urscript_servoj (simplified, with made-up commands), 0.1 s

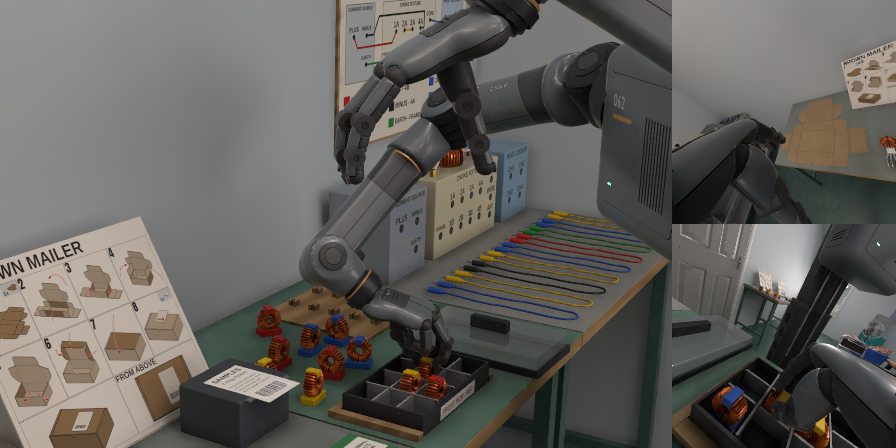R joints 48 65 -85 82 -65 91 53, 325 -266 59, -31 -10 -94, -84 50 22, 15, tips 16 31 123, 25 60 124, 6 65 125, -14 43 56. L joints 19 90 17 123 87 -90 38, 493 352 503, 0 0 -100, -100 0 0, 96, tips 17 13 122, 29 -106 123, 6 -107 125, -18 -107 121. Torso joints 738. Base. Camera 690 1203 687, -14 -95 -27, -99 14 1
right: servoj([0.8317, 1.1302, -1.4800, 1.4371, -1.1291, 1.5908, 0.9194])
right: rq_move(215)
right: set_thumb([0.016, 0.031, 0.123])
right: set_index([0.025, 0.060, 0.124])
right: set_middle([0.006, 0.065, 0.125])
right: set_ring([-0.014, 0.043, 0.056])
left: servoj([0.3335, 1.5680, 0.2950, 2.1511, 1.5144, -1.5724, 0.6665])
left: rq_move(0)
left: set_thumb([0.017, 0.013, 0.122])
left: set_index([0.029, -0.106, 0.123])
left: set_middle([0.006, -0.107, 0.125])
left: set_ring([-0.018, -0.107, 0.121])
set_torso([0.738])
set_base([0.000, 0.000, 0.0000])

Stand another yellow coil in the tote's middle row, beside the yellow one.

right: servoj([0.8351, 1.1396, -1.4770, 1.4504, -1.1265, 1.5942, 0.9257])
right: rq_move(202)
right: set_thumb([0.016, 0.027, 0.123])
right: set_index([0.025, 0.065, 0.124])
right: set_middle([0.006, 0.069, 0.125])
right: set_ring([-0.014, 0.043, 0.057])
left: servoj([0.3320, 1.5667, 0.2978, 2.1515, 1.5144, -1.5738, 0.6661])
set_base([0.000, 0.000, 0.0003])
